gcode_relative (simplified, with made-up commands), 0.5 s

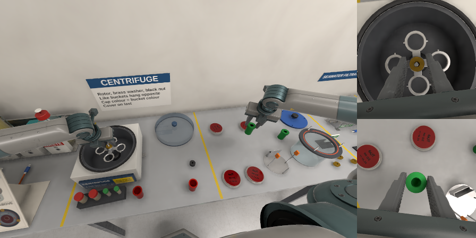R 490 -546 184, 27 -23 -93, -66 -75 0, 41. L 629 178 139, 35 -4 -94, -10 -99 0, 39. Base. Head -18 46. Camera 132 -27 747, 66 -21 -72, -31 -95 0

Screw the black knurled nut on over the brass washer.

T1 G91 G1 X0.0 Y0.0 Z0.0 A0.0 B0.0 C0.0 S30.9
T2 G91 G1 X-3.4 Y-9.3 Z33.7 A-0.5 B0.6 C1.0 S46.8
